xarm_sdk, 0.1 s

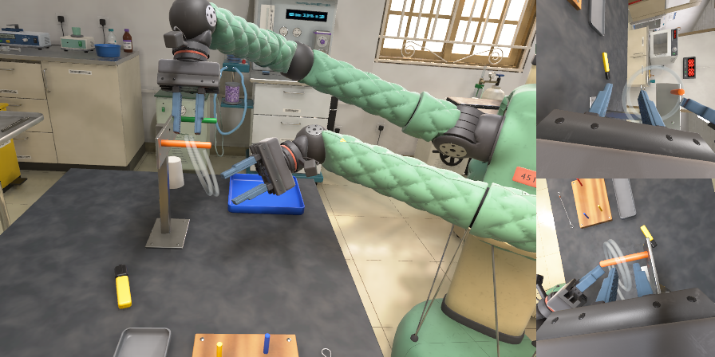R 830 -631 274, 37 29 -88, 61 -79 0, 27. L 790 -548 163, 89 -36 -29, 11 -45 89, 46. Camera 1313 -137 492, -77 -49 -42, -56 82 7
right.set_servo_cartesian([830.1, -630.8, 274.4, -180.0, -28.0, 37.7])
right.set_gripper_position(212)
left.set_servo_cartesian([790.3, -547.7, 162.9, 108.4, -20.9, 61.4])
left.set_gripper_position(357)

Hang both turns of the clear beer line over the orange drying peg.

right.set_servo_cartesian([817.7, -633.6, 296.2, -180.0, -28.0, 37.7])
left.set_servo_cartesian([756.3, -528.2, 172.6, 108.4, -20.9, 61.4])
